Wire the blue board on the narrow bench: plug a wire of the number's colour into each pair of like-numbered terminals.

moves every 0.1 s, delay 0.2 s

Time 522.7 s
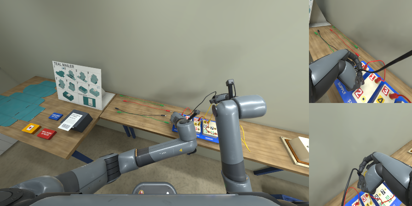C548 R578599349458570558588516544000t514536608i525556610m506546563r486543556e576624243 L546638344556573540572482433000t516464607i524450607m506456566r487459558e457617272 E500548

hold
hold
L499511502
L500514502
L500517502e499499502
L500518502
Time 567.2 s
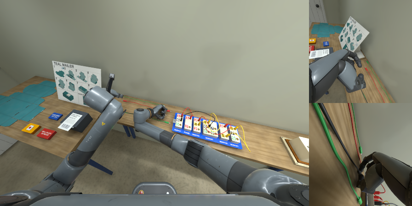C548 R519655361573568493528480594000t517536607i525558608m506544572r487540563e544610284 L451598354540570560590484458009t517472607i526435609m506457575r487459567e416617255 E500548

R500502498t502510495i499488494m500500497
R500495498t504518490i499482488m500500497r500501498 L498503503499503504500
R500487499501501502500t505524485i498477482m500500497 L496507505498507508500
R498481501505504508500t505522486i499478483m500500497r500501498 L493510508497511513500
R496480500509507514500t504519489i498481486m500500497r500501498 L492513510496514516500
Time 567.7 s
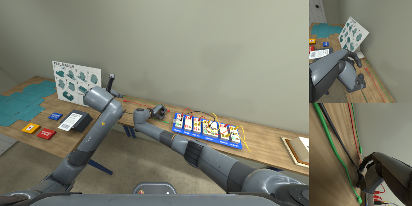C548 R519654360573568493528481594000t517536607i525557609m506544567r487540559e545610284 L450599355539571559589486457009t517472607i526435609m506457575r487459567e415616255 E500548

R495485500512509517500t504515492i499484490r500501498 L491514511496515518500
R495491500513509519500t503511494i499487492m500501498 L491515512496516519500e477483504
R495495499513510519500m500501499r500501499 L492515512496517519500e477481505
R494495499514510520500m500501500 L491516512496517519500
R494495499514510520500 L491516511496516519500
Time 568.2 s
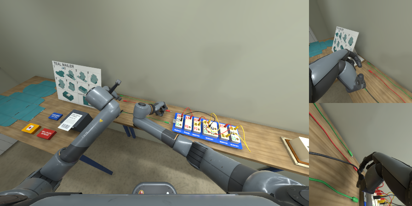C548 R516647361552585498544475586000t517536607i525557610m506544563r487542556e548612281 L446606359529585544577507436009t517472607i526435609m506457575r487459567e406610256 E500548

R495496499513510519500 L492515511496516520500
R495496499513510519500 L492516511496516520500
R494496499514510519500 L492516512496516519500
R494497499514510520500 L492517511495516519500
R494497499513509520500 L492516511495516519500
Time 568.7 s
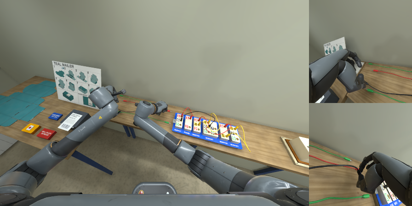C548 R512644361519597513569478569000t517536607i525557610m506545563r486543556e549617274 L441615365507595530548524415009t517472607i526435609m506457575r487459567e397601259 E500548

R495497498513509519500e504507484 L492516511496517519500
R495497498514510519500e509506488 L492517510496517519500
R494498499514510520500e515504493 L493517510496516519500
R494498499513510520500e518503496 L493517510496516519500
R494498499513510519500e519501498 L493517510496516518500
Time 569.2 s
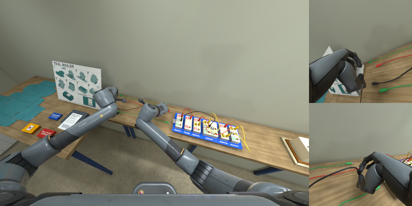C548 R508642361487592537586492551000t517536607i525557610m506545563r486543556e551621266 L435625371480595524510526404009t517472607i526435609m506457575r487459567e393594264 E500548

R494499499512509518500e519500500 L492516510496515517500
R495499499510507515500e516499501 L494512508497512514500
R497499499507505511500e509500499 L496509505498509510500
R498499499504503506500 L498505502499504505500
L499502500499501502500
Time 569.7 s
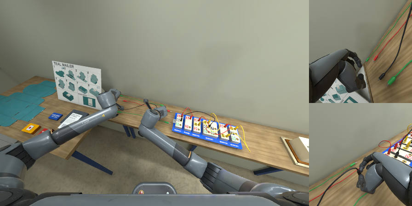C548 R504641361467574559593513536000t517536607i525557610m506545563r486543556e560621265 L431633376457587525476516404009t517472607i526435609m506457575r487459567e392589268 E500548

hold
hold
hold
hold
hold
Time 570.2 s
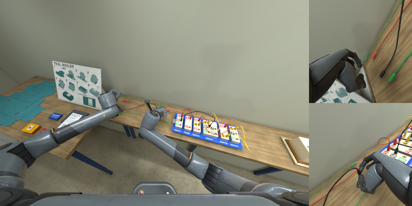C548 R503641361465570562593517534000t517536607i525557610m506545563r486543556e561622264 L430635377454585525472513405009t517472607i526435609m506457575r487459567e392588269 E500548

hold
hold
hold
L500504500502501502500t500503500i500497500
L499509499504502505500
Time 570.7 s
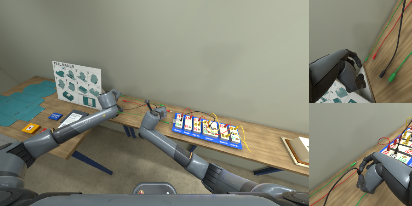C548 R503641361465570562593517534000t517536607i525557610m506545563r486543556e561622264 L430635377454585525472513405009t517472607i526435609m506457575r487459567e392588269 E500548

L499517498506503509500
L499525497507504511500
L499531498507505511500e507513495
L498534498507504510500e508513496
L499529499505503507500
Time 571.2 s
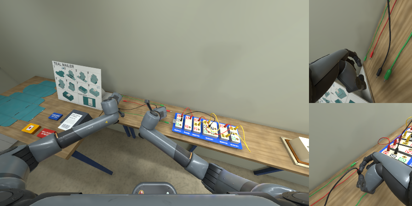C548 R503641361465570562593517534000t517536607i525557610m506545563r486543556e561622264 L429641377446577534466517407013t517474607i526433609m506457575r487459567e393592267 E500548

L500521499
L500510499
hold
hold
hold
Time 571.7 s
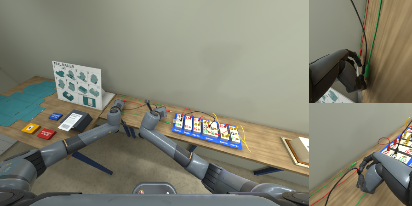C548 R503641361465570562593517534000t517536607i525557610m506545563r486543556e561622264 L429653376440568541461519410013t517474607i526432609m506457575r487459567e397597266 E500548

L500501500
L500502500
L500504500
L500504500
L500504500
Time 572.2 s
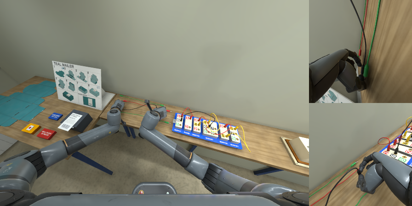C548 R503641361465570562593517534000t517536607i525557610m506545563r486543556e561622264 L429654376440568541461519410013t517474607i526432609m506457575r487459567e397598266 E500548

L500505500
L500505500t501496501i500505500
hold
L499505500
Lt501497500i499505500
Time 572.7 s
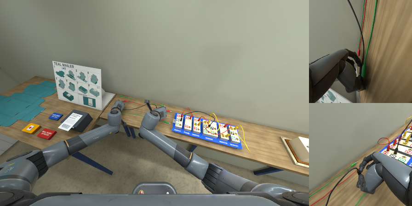C548 R503641361465570562593517534000t517536607i525557610m506545563r486543556e561622265 L429655377440568541461520410012t516474607i526433609m506457575r487459567e397598267 E500548

hold
Lt501498500i500505500
Lt501498500i500505500
hold
Lt500498500i499505500
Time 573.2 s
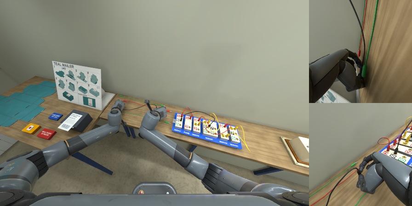C548 R503641361465570562593517534000t517536607i525557610m506545563r486543556e561622264 L429655377440568542461520410006t517470608i525437609m506457575r487459567e397598266 E500548

Rt503511495i499487491m500500501r500500501 Lt500497500i499505500
Lt500497500
Lt500496500i499505500
L498505498i499505500
Lt500500499i500502499
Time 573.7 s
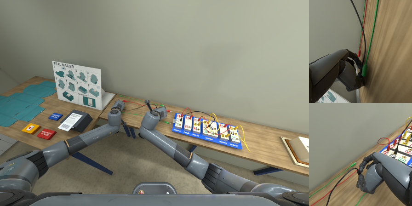C548 R503641361465570562593517534000t517536607i525557609m506545563r486543556e561622264 L429655377440568542461520410001t517467608i525441609m506457575r487459567e397598266 E500548

Lt501497497i500504497m500500498r500500498
Lt502493496i500507496m500500497r500500497
Li499508496m500500497
Lt501493497m500500497r500500497
Lm500500497r500500497
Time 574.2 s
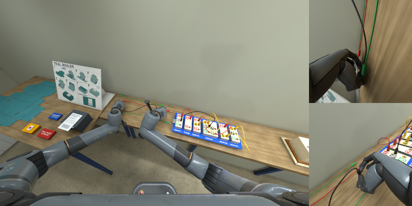C548 R503641361465570562593517534000t517536607i525557609m506545564r486543557e561622264 L429655377440568542461520410000t517465607i525443608m506456573r487459565e398598266 E500548

Lm500500497
Lt502492497m500500497r500500497
L499500499t503486493i499514493m500500497
R501499500 L499493499t505478487i498520487m500500497r500499498
R504493499500499500500 L502483499500498498500t505476484i498522484m500500497r500499498
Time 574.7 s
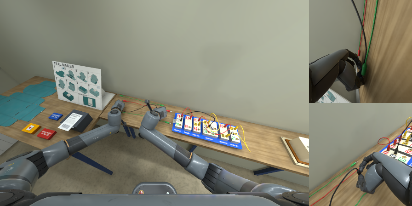C548 R503641361465570562593517534000t517536607i525557609m506545564r486543557e561622264 L429655377440568542461520410000t517464607i525443608m506456569r487459561e397598266 E500548

R509485497500497500500 L506474498502496495500t505478487i498520486m500500497r500499498
R514478494500496500500 L513471495503493491500t506482490i499517489m500500497r500499497
R517474493500496500500 L518471493504490487500t506486493i499513492
R516474494500496500500e516499497 L522470492506487484500t505488494i499512493m500499499r500499499
R514477495500496500500e515499499 L523470491506485482500t505488493e510510500
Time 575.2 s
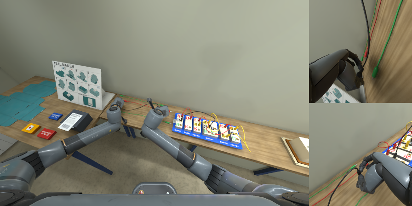C548 R507635360463570561591517537000t517536607i525557609m506545564r486543557e565622263 L432646375443572540468524409000t515464608i525444609m506456564r487458557e396597265 E500548

R513478495500496500500 L524469491506485481500t505486492i499513492m500499500
R513479495500497500500 L524468491506485480500t505483490i499515490
R513478495500497500500 L525469490506484480500t506481489i499517488
R513479495500497500500 L524469490506484481500t506479486i499520485
R513479495500496500500 L525469490506485481500t507476484i499522483
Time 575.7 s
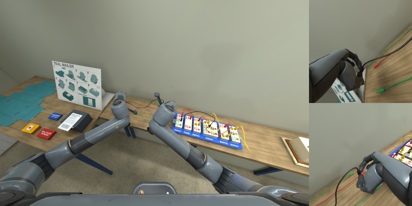C548 R514622357458570558588517544000t517536607i525557609m506545564r486543557e571622261 L444629370460585536503540408000t516464608i525444609m506455563r486457556e402603265 E500548

R513479495500496500500e511497501 L525469490506485481500t507477485i499521484e525512508
R513479495500497500500e511497502 L525469490507485481500t507476484
R513479495500497500500 L524469490507485481500t507480487i499519486
R516477494500496500500 L524472489506485481500t506481488i498518487
R519475493500495500500 L525474489506484481500t506485491i499514491m500499499
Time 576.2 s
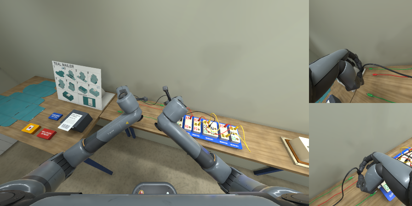C548 R521611354454570555585517549000t517536607i525557609m506545564r486543557e576620261 L458613365482591538543542420000t515464608i525444609m506455563r486457556e415611269 E500548

R524476491500494500500 L527478489506484481500
R529481489500493500500e520496488 L529484489506485480500t506482489i499516489m500500501
R529487489500493500500e521496483 L530490488506485480500m500500501
R525493490501495500500e518497481 L531495487506485481500t505487492i499512492
R520497491501496500500 L531499487506485481500t505487493
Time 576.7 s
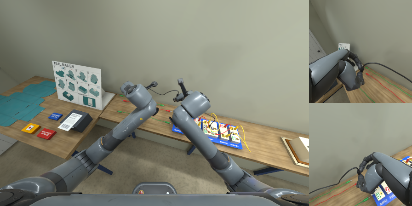C548 R533599350449570550580517558000t517536607i525557609m506545564r486543557e583619258 L473600360503588547577528442000t516464608i525444609m506454562r486457556e435616273 E500548

R516499493500497499500 L530501487506485481500e532504493
R513499495500497500500e499503488 L530501487506486481500i499512493e529502492
R511499496500497500500e483510487 L528500488506487482500e522500496
R509499496500498500500e473513489 L523500490504488485500e512497503
R506500497500499500500e471511492 L517500493503491489500e506496505
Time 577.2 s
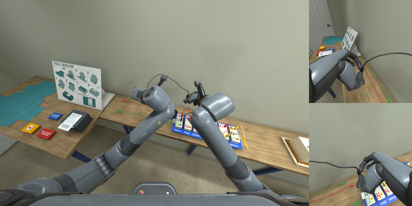C548 R543597346445569547575516564000t517536607i525557609m506545564r486543557e589619250 L489598354519577561595502468000t517465608i525444609m506454563r486457556e453618270 E500548

R504500499e478507495 L510501496502495493500e504498502
Re490503498
L501500500
hold
hold
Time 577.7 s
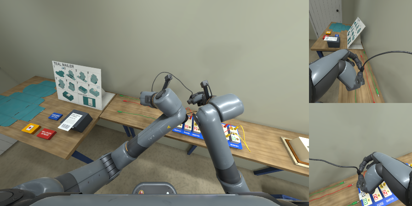C548 R547597345444569546574516566000t517536607i525557609m506545564r486543557e578623246 L498598351523570568597486481000t517465608i525444609m506454563r486457556e457617271 E500548

hold
R500500500500499500500 B500500502
B500500507
B500500514
B500500523
R498500500 B500500531
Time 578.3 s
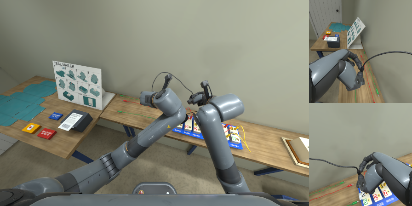C548 R547597345444569545573516566000t517536607i525557609m506545564r486543557e578623246 L498598351523570568597486481000t517465608i525444609m506454563r486457556e457617271 E500548

B500500538
L499500500 B500500544
B500500550
L499500499 B500500556
R499500500 B500500561
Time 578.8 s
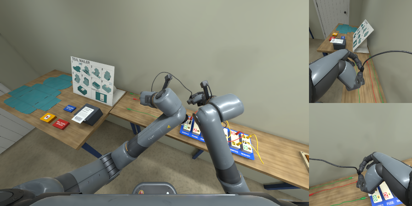C548 R546597345444569545573516566000t517536607i525557609m506545564r486543557e578623245 L498598351523570568597486481000t517465608i525444609m506454563r486457556e457617271 E500548

B500500566
L499500500 B500500571
R499499500 B500500576
B500500580
B500500583
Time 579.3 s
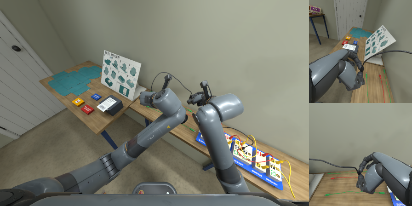C548 R546597345444569545573516566000t517536607i525557609m506545564r486543557e578623246 L497598351523570568597486481000t517465608i525444609m506454563r486457556e456617271 E500548

B500500584
B500500585
B500500586
B500500586
B500500585
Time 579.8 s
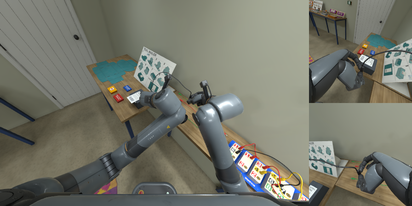C548 R546597345444569545573516566000t517536607i525557609m506545564r486543557e578623246 L497598351523570568597486481000t517465608i525444609m506454563r486457556e456617271 E500548

B500500584
B500500582
B500500580
B500500576
B500500571
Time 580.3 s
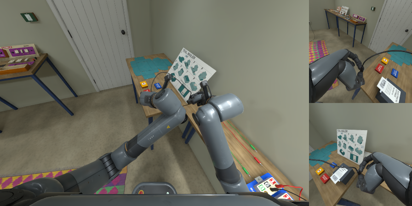C548 R546597345444569545573516566000t517536607i525557609m506545564r486543557e578623246 L497598351523570568597486481000t517465608i525444609m506454563r486457556e456617271 E500548

B500500566
B500500561
B500500556
R501500499 B500500549
B500500543
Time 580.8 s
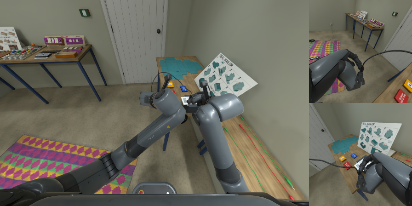C548 R546597345444569545573516566000t517536607i525557609m506545564r486543557e578623246 L497598351523570568597486481000t517465608i525444609m506454563r486457556e456617271 E500548

L501499500 B500500535
B500500529
R501500500 L501500500 B500500521
B500500514
R501500499 L501500500
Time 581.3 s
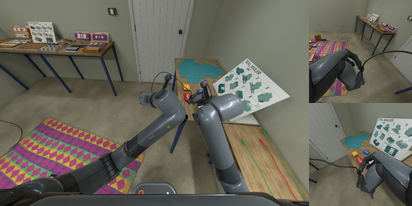C548 R546597345444569545573516566000t517536607i525557609m506545564r486543557e578623246 L498598351523570568597486481000t517465608i525444609m506454563r486457556e457617271 E500548

B497500501
B491500499
B483500499
B475500499
L500498496 B467500499
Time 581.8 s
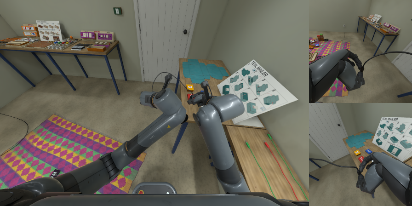C548 R547597344444569545573516566000t517536607i525557609m506545564r486543557e578623244 L498598351523570567597486481000t517465608i525444609m506454563r486457556e457617270 E500548

B460500500
B454500500
R500499499 B448500499
B443500499
B438500499
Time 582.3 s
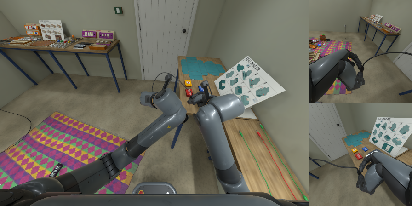C548 R547597344444569545573516566000t517536607i525557609m506545564r486543557e578623245 L498598351523570567597486481000t517465608i525444609m506454563r486457556e457617271 E500548

B434500499
B431500499
B429500499
B428500499
B427500499
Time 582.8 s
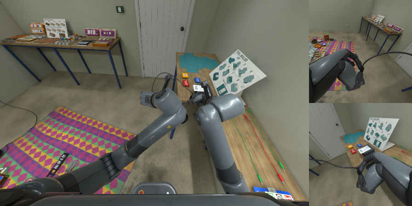C548 R547597345444569545573516566000t517536607i525557609m506545564r486543557e578623245 L498598351523570568597486481000t517465608i525444609m506454563r486457556e457617271 E500548

B428500499
B429500499
B432500498
B434500498
B437500499
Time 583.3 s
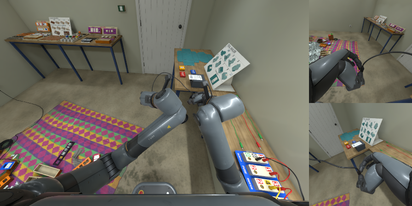C548 R547597345444569545573516566000t517536607i525557609m506545564r486543557e578623246 L498598351523570568597486481000t517465608i525444609m506454563r486457556e457617271 E500548

B442500499
B448500499
B453500499
B460500500
B467500500
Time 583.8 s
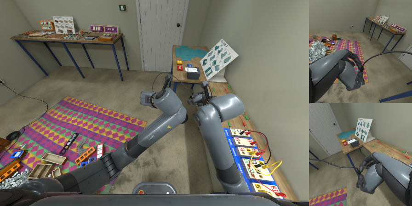C548 R547596345444569545573516566000t517536607i525557609m506545564r486543557e578623246 L498598351523570568597486481000t517465608i525444609m506454563r486457556e457617272 E500548

B474500500
B481500500
B490500500
B497500499
B500500494
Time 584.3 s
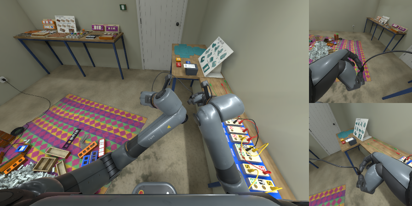C548 R547597345444569545573516566000t517536607i525557609m506545564r486543557e578623246 L498598351523570568597486481000t517465608i525444609m506454563r486457556e457617272 E500548

B500500485
B500500474
B500500464
R502500498 L502499499 B500500457
B500500450
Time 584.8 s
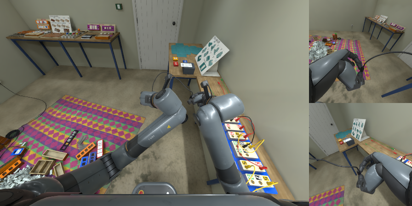C548 R547597344444569545573516566000t517536607i525557609m506545564r486543557e578623245 L498598351523570567597486481000t517465608i525444609m506454563r486457556e457617271 E500548

B500500443
R500499500 B500500436
R501499499 B500500430
R501499499500501500500 L501500499 B500500425
L501500499 B500500421
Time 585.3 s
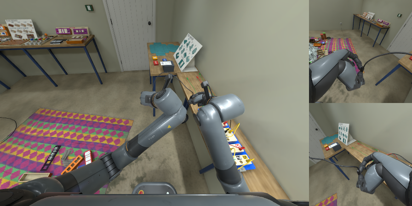C548 R547597344444569545573516566000t517536607i525557609m506545564r486543557e578623245 L498598351523570567597486481000t517465608i525444609m506454563r486457556e457617271 E500548

R500500500 B500500419
B500500417
B500500416
Lt503486492i499511494 B500500416
B500500417
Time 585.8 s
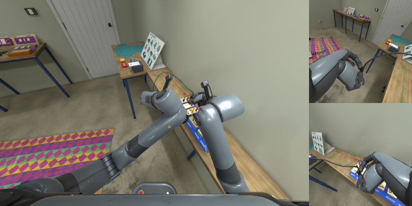C548 R547597344444569545574516566000t517536607i525557609m506545564r486543557e578623245 L498598351523570568597486481000t517465608i525444609m506454563r486457556e457617271 E500548

B500500420
B500500423
B500500428
B500500433
B500500439
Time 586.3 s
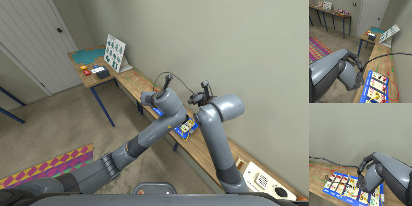C548 R547597344444569545574516566000t517536607i525557609m506545564r486543557e578623245 L498598351523570568597486481000t516464608i525444609m506454563r486457556e457617271 E500548

B500500446
R499500500 B500500454
B500500463
L498500500 B500500471
B500500480
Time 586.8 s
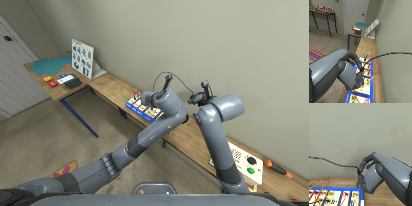C548 R547597344444569545574516566000t517536607i525557609m506545564r486543557e578623245 L498598351523570568597486481000t516464608i525444609m506454563r486457556e457617271 E500548

R499500500 B500500489
R498500500500499500500 L499500500
hold
hold
hold
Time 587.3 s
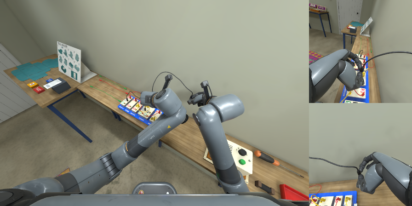C548 R547597344444569545573516566000t517536607i525557609m506545564r486543557e578623245 L498598351523570568597486481000t516464608i525444609m506454563r486457556e457617271 E500548

hold
L499507501
R499500500 L499516502500499500500
L498527503500498500500
R498500501 L497535504500498500500
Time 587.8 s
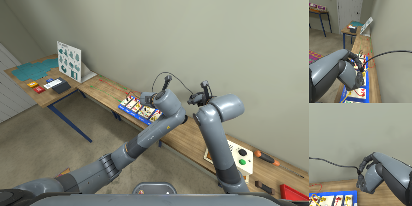C548 R547597344444569545573516566000t517536607i525557609m506545564r486543557e578623245 L497600351523570568597486481000t516464608i525444609m506454563r486457556e456617271 E500548

R496501502 L496539505501498499500e488507487
R493502503 L496538505501498499500e488506489
R485503507 L496536505e491504490
R477504510 L495534505500499500500e493503491
R478503510500501500500 L494533506e493503493
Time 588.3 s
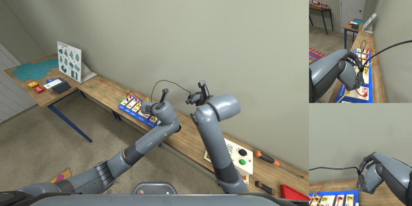C548 R544597346444569545573516566000t517536607i525557609m506545564r486543557e577623246 L496619354521569569598486485000t516464608i525444609m506454563r486457556e452621264 E500548

R483502508 L493532507e493503495
R490500505 L494527506e494502496
L496518504t505487492i499512493e496500498
R500500500 L498509502
Lt503486493i499513492
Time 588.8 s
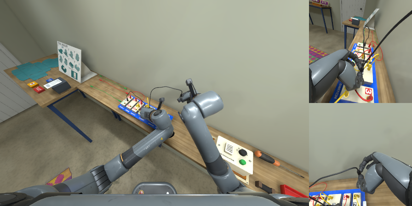C548 R535599349444569545574516566000t517536607i525557609m506545564r486543557e574623252 L493635357520569569598486486000t516464608i525444609m506454563r486457556e448622260 E500548

hold
hold
hold
L499500500500499500500
hold
